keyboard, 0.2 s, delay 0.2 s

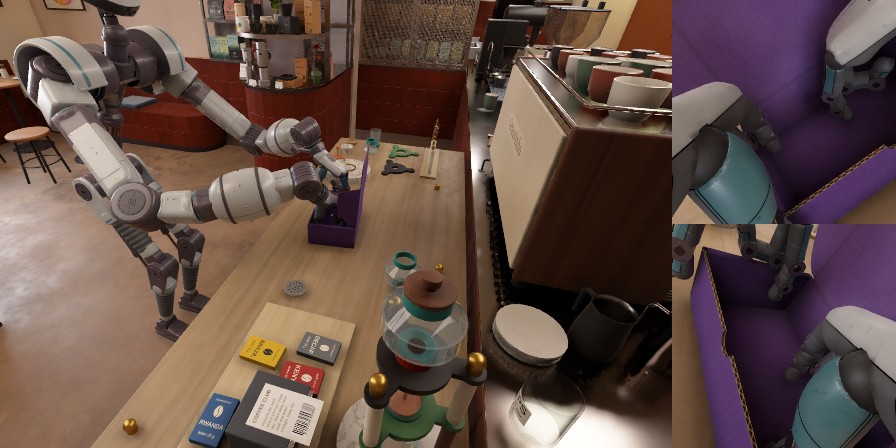R -3 668 950, 1 100 0, 77 0 64, 49, tips 21 10 153, 21 106 155, 9 54 93. L -3 639 1102, -1 99 -13, -94 3 33, 62, tips 21 -2 153, 21 -114 155, 9 -54 93. Base. Camera 693, 1 57 82, 100 -1 0

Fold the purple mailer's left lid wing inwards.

R> f10 x14 thumb 0 12 0 index 1 -11 0 middle 1 0 -4 L> x1
